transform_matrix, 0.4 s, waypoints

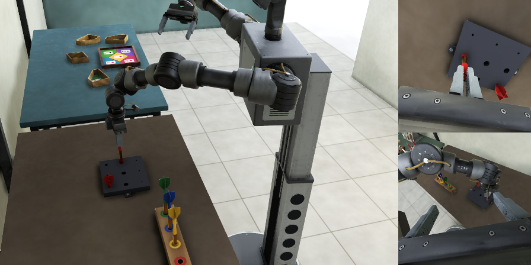R 401 -132 535, 39 69 -61, 87 -49 -1, 110. L 633 -3 124, 0 0 -100, -31 95 0, 7. Base. Camera 452 1421 1077, -9 -84 -54, -100 9 2
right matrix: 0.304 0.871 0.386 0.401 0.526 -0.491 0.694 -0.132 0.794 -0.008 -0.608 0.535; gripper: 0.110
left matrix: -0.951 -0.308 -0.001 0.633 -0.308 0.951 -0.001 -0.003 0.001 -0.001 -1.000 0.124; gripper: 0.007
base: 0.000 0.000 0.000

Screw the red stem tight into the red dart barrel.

right matrix: 0.306 0.871 0.384 0.403 0.526 -0.491 0.694 -0.132 0.793 -0.010 -0.609 0.534
left matrix: -0.816 -0.578 0.001 0.634 -0.578 0.816 0.000 -0.003 -0.001 0.000 -1.000 0.124; gripper: 0.019
